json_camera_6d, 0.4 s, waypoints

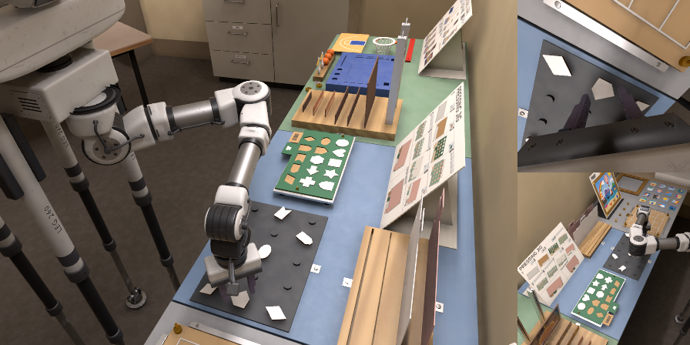R -46 267 869, 8 77 63, -94 26 -20, 51. Base. Camera 786, -8 -77 -63
{"arm": {"position": [-0.046, 0.267, 0.869], "rotation": [0.320, 0.577, -0.752, -0.944, 0.261, -0.201], "gripper": 0.051}, "base": [0.000, 0.000, 0.000]}

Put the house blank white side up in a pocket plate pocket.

{"arm": {"position": [-0.044, 0.277, 0.877], "rotation": [0.316, 0.574, -0.756, -0.945, 0.257, -0.200], "gripper": 0.051}, "base": [0.000, 0.000, 0.000]}
